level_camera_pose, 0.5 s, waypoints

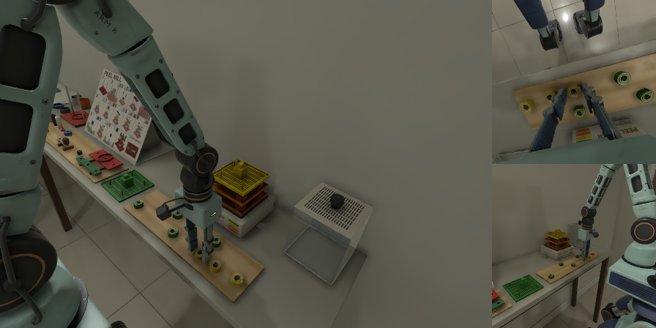R -75 561 455, 1 100 0, -78 1 63, 39. Base. Camera 1401, 4 54 84, 100 -8 0
R481640364501600500422501563039 B500500500

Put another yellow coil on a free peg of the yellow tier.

R481640364501600500422501563028
